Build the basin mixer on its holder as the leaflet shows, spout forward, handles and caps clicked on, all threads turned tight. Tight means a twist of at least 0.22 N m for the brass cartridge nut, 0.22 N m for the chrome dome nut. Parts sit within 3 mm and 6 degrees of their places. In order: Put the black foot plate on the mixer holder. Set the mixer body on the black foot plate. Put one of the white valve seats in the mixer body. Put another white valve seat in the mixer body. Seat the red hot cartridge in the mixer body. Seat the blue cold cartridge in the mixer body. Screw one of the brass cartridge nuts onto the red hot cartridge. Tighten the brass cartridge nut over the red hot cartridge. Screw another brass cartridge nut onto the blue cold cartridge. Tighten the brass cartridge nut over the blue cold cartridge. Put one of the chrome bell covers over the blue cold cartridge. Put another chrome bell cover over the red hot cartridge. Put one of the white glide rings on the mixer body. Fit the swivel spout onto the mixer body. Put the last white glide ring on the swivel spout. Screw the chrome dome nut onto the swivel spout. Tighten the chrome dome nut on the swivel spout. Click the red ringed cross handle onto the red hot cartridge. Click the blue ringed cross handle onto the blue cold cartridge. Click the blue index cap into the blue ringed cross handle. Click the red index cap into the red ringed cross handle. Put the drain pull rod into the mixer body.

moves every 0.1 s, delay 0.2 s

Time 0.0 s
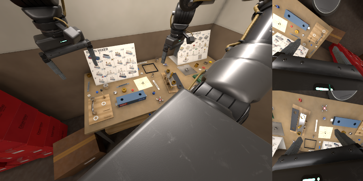C553 R550582373500600500424500435110e599501337 L447559317500600500424500435110e438475247

hold
B501500496
B505500485
R500500500 L500500500 B509500470
R501501501 B513499455
R502501501 B516499445
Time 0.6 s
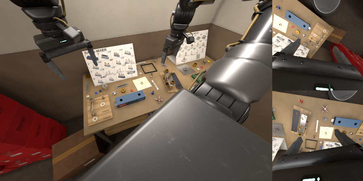C553 R550582373500600500424500435110e598501338 L447558317500600500424500435110e438475246

L502500502 B520499436
R501500500 B521499431
R500500500 B522499428
L500500499 B522498428
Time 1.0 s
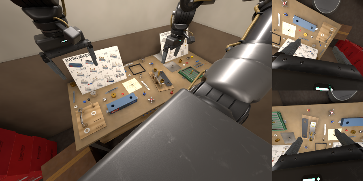C553 R551582373500600500424500435110e597501338 L447559317500600500424500435110e438475244

B520499432
B518499439
B515499450
B512499461
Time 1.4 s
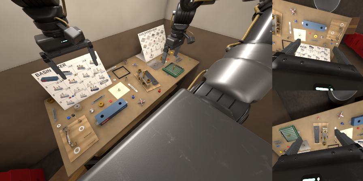C553 R551582373500600500424500435110e598501338 L448559317500600500424500435110e438475244

B507500476
R498499499 B503500490
R498499499 L498499498
hold
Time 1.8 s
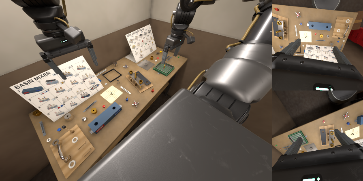C553 R551583373500600500424500435110e599501336 L447559317500600499424500435110e438475246

L499500499
hold
hold
hold
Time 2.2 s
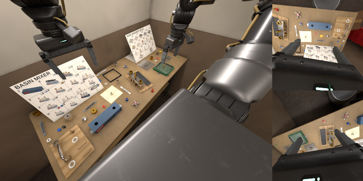C553 R550582373500600500424500435110e599501337 L447559317500600500424500435110e438475247

hold
hold
L497496497500499500500
L494494493500498500500
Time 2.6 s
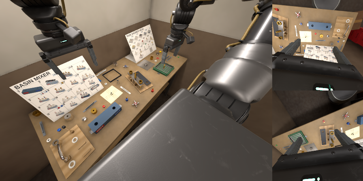C553 R550582373500600500424500435110e599501337 L447559317500600500424500435110e438475247

L486502484500496500500
L477513474500494500500
L470522466500492500500
L467525463500491500500
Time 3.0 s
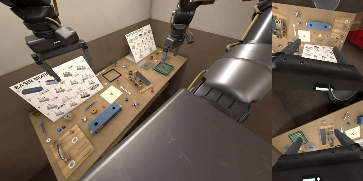C553 R550582373500600500424500435110e599501337 L443559312500600500427500432110e435474244

L467526462500490500500e458502482
L467525463500490500500e455505482
L467525463500491500500e452510482
L467525463500491500500e455511481
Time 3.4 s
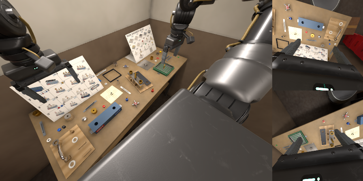C553 R550582373500600500424500435110e599501337 L431569298500600500436500423110e422472236

L467526462499491500500e453516481
L467525462499490500500e452521480
L467526463500490500500e453523478
L467526463500490500500e455525475
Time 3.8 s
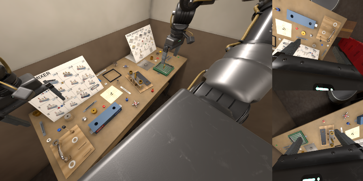C553 R550582373500600500424500435110e599501337 L417579282501600500447500415110e402477228

L467526462500491500500e456528473
L467525462500491501500e457533471
L467525463499491501500e458537468
L467526463499490500500e463538466
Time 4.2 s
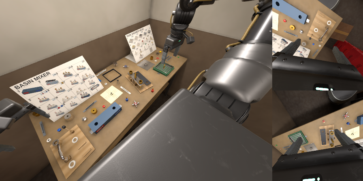C553 R550583373500600500424500435110e599501337 L404590267501600500459501409110e383488218

L468525464500490500500e467538463
L471524466500491501500e473535464
L479522476500494501500
L489519487
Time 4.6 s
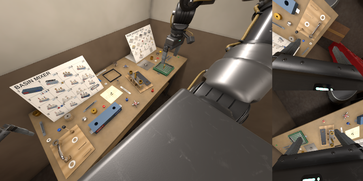C553 R550582373500600500424500435110e599501337 L391600252501600500472501404110e368503203

L496511496
hold
hold
L500500500500499500500
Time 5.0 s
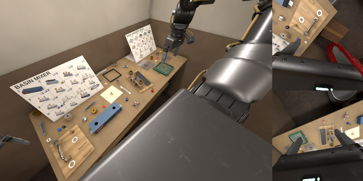C553 R550582373500600500424500435110e599501337 L387606247500600500475500403110e363511197

hold
hold
L500500500
R502501501500501501500
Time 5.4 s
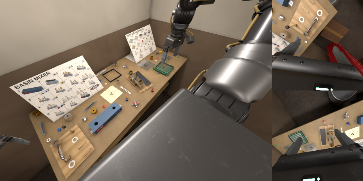C553 R550582373500600500424500435110e599501337 L387607247500600500476500403110e362511197

R504502501500502501500
R506503501499504502500
R509505502498505504500e511508497
R511507503498506505500e515512496
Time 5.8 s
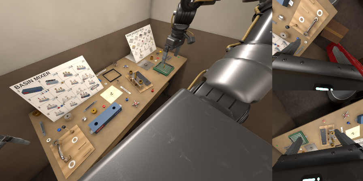C553 R551583373499600500423499436110e600502337 L387607247500600500476500403110e362511197

R512510503498508506500e517516496
R513513503497509507500e518520496
R513516503496509508500
R512519503495510508500
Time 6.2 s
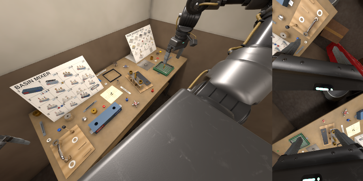C553 R556586375491600497418491444110e606507335 L387607247500600500476500403110e362511197

R509523502495510509500
R505527502494510510500
R501530502493509510500e513538503
R496533501492508510500e509540506
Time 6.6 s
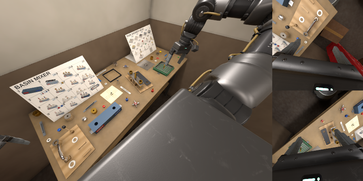C553 R560594376478597492413477457110e614518334 L387607247500600500476500403110e362511197

R490535500492506510500e505542508
R483536500491505510500e501544511
R477536500491504509500e493543515
R471534501491502508500e488541520
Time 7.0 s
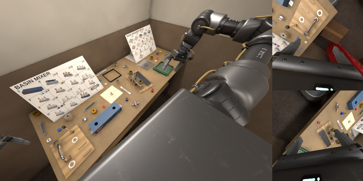C553 R557608376463592484414460470110e618534336 L387607247500600500476500403110e362511197

R466533501492500507500
R461530501492498505500e477533525
R457526501493497504500e471528526
R455520503495495502500e466520526
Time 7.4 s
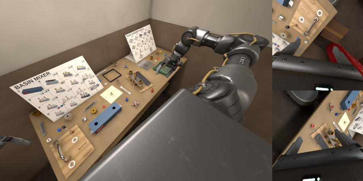C553 R545622376453584474418447477110e614551343 L387607247500600500476500403110e362511197

R456517503496494501500e463515527
R457511505498494499500e461508526
R460507507500493497500e459499524
R463505510502493495500e457492523
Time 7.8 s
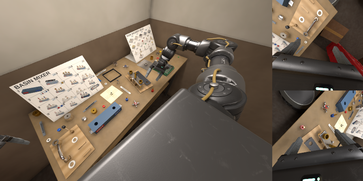C553 R527630377453581464421443476110e600560354 L387606247500600500476500403110e362511197

R468505515504493494500e456489521
R474506520507493492500e456486518
R481506525510492490500e455482518
R488504528512493489500e459479514
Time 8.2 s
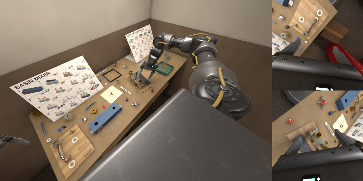C553 R513632382462585463420450466110e583559364 L387607247500600500476500403110e362511197

R493500531512494488500e461477510 Le500500500
R496495532513495489500e465475506
R499490533513495490500e470477504
R500485532513496490500e473476502
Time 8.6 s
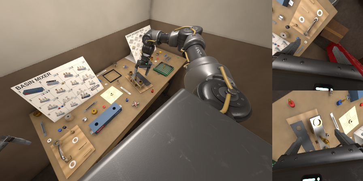C553 R508634394479594474418469452110e565551369 L387608247500600500476500403110e362511198

R502485530512497491500e474480501
R503485527511497492500e479483500
R503485523509498494500e485484499
R503486519507498495500e486487499
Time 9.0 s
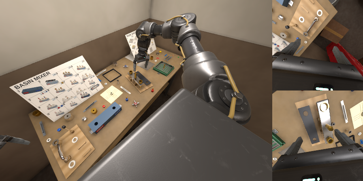C553 R509628407493599490418488444110e554541370 L387607247500600500476500403110e362511197

R502488514506499496500e490490499
R501493508504499497500e494493499
R501497503
hold
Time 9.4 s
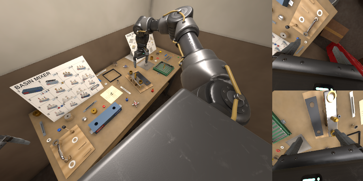C553 R509623414499600499419499441110e549536370 L387607247500600500476500403110e362511197

hold
R500496500
R499494500500501500460
R499507500500501500460
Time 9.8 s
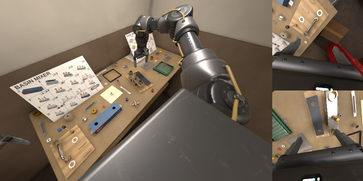C553 R510622414500600500419500441110e548535370 L387607247500600500476500403110e362511197

R500523500500500500460
R500530500500500500460
R500526500500500501472
R500516500
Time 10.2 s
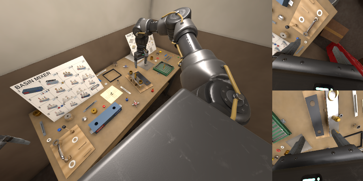C553 R510627414500600500419500441084e548537370 L387607247500600500476500403110e362511197

hold
hold
hold
R500500500
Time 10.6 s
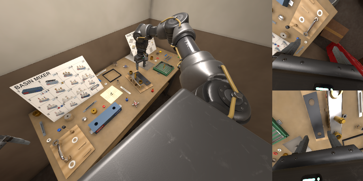C553 R509633414499600500419499442064e547542370 L387607247500600500476500403110e362511197

hold
hold
hold
R500507499
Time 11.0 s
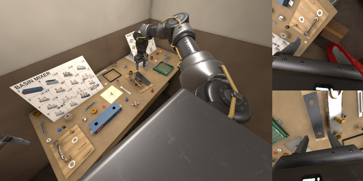C553 R509633414499600500419499442064e548542370 L387607247500600500476500403110e362511197

R500517500
R500532500500500499500
R500543500
R500546499
R501540500
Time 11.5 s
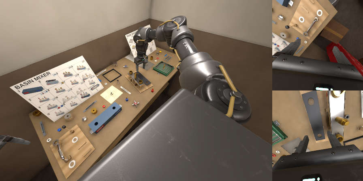C553 R509639414500600500419500442064e546546371 L387607247500600500476500403110e362511197

R500528500
R500518499
R500508499
hold
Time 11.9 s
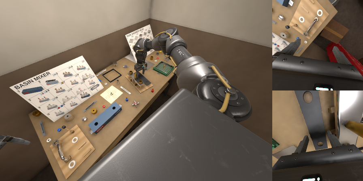C553 R509655414500600500419500441064e543556371 L387607247500600500476500403110e362511197

hold
R500500500500500500482
hold
hold
hold
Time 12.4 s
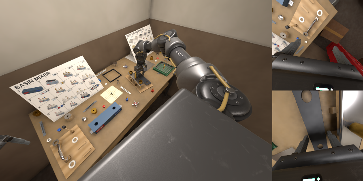C553 R509657414500600500419500441064e542558371 L387607247500600500476500403110e362511197

R500498500500500500490
R501490500500500500490
R500479500500500500490
R500462500500499500490
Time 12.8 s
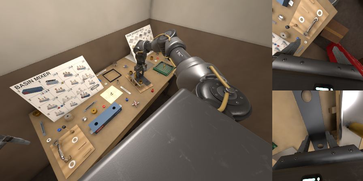C553 R509657414500600500419500441053e542558371 L387607247500600500476500403110e362511197

R498449498500499500490
R494444492500496500500
R489446485500492500500
R480457474500486500500
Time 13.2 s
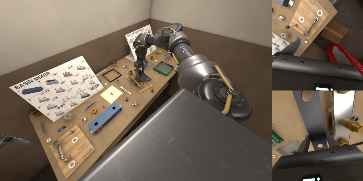C553 R509644414500600500420500441053e546549371 L387607247500600500476500403110e362511197

R472471465499481500500e498477497
R466486458499476499500e490485498
R464497454499474499500e485492499
R463504453499474500500e482495499
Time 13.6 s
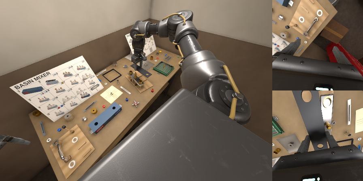C553 R502626405500600501431500428053e549538370 L387607247500600500476500403110e362511197

R464505454499475500500
R464504454500475500500
R464504454500475500500
R463505453499474500500
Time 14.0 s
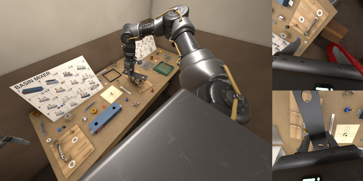C553 R488626386501600500461500408053e542535369 L387607247500600500476500403110e362511197

R463505454499474500500e464498494
R464505454499474500500e462497492
R464504454500475501500e461498490
R464504454500475500500e459500488
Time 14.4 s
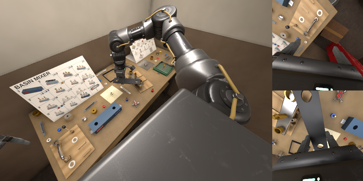C553 R473628367501600500497500400053e528535368 L387607247500600500476500403110e362511197

R464504454500475500500e457500485
R463504454499474500500e456500482
R464505454499474500500e456500479
R464505454500475500500
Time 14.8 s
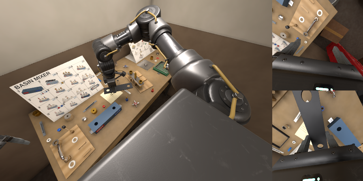C553 R458630349500600500532500405053e511535363 L387607247500600500476500403110e362511197

R465506455500475500500
R469510460500478500500
R474515467500481501500
R484520480500489501500
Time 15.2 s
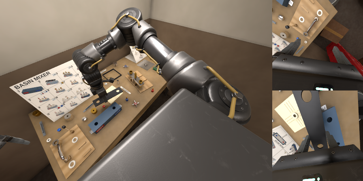C553 R444632330501600500563500422053e493535353 L387607247500600500476500403110e363511197

R494522492
R499515499500499500500
hold
hold
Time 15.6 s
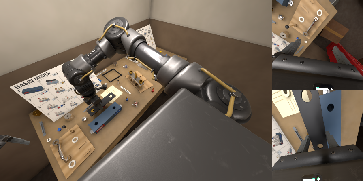C553 R437639321500600500576500435053e484541347 L387607247500600500476500403110e363511197

hold
hold
hold
R503501494
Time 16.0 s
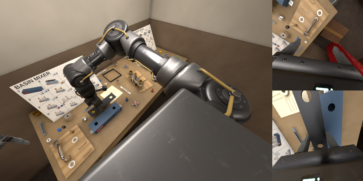C553 R437641321500600500576500435053e483542346 L387607247500600500476500403110e362511197

R506503486
R509506476e494503495
R511508469e491504492
R512509467500501500500
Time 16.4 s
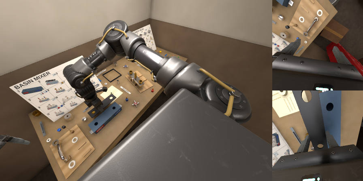C553 R438642318500600500576500435053e483543346 L387607247500600500476500403110e362511197

R511510470
R507513481
R503516492
R501513499
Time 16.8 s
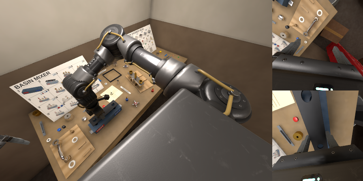C553 R442645306500600501576500434053e480545343 L387606247500600500476500403110e363511197

R500507501
R500502500
hold
hold
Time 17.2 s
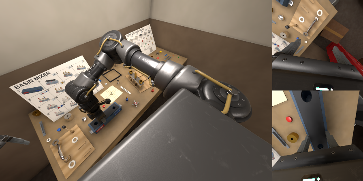C553 R443650304500600500576500435053e478549342 L387606247500600500476500403110e363511197

hold
R500500500500500500510
hold
hold
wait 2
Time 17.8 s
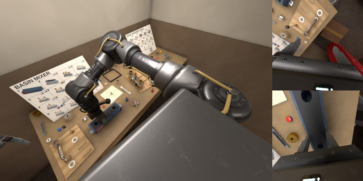C553 R443650304500600500576500434057e478550342 L387606247500600500476500403110e363511197

hold
R501496500
R501488501
R506482509500499500468
R514482523500498500500
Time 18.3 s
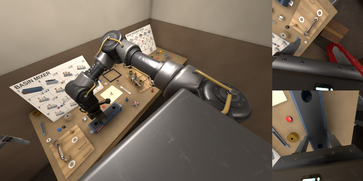C553 R443649304500600500576500435063e478549342 L387606247500600500476500403110e363511197

R521485535500497500500e529482524
R526487543500496500500
R529488547500495500500
R530488547500496500500
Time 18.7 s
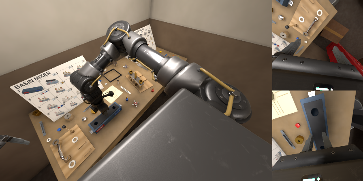C553 R449642314500600500578500437031e485543348 L387607247500600500476500403110e363511197

R529488548500496500500
R529488548500496500500e543486519
R529489548500495499500
R529488547500496500500
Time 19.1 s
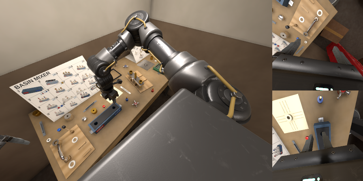C553 R460638334500600500581500442031e503538359 L387607247500600500476500403110e362511197

R529488547500496500500
R529488547500496500500
R529489547500495500500e537490506
R529488548500495500500
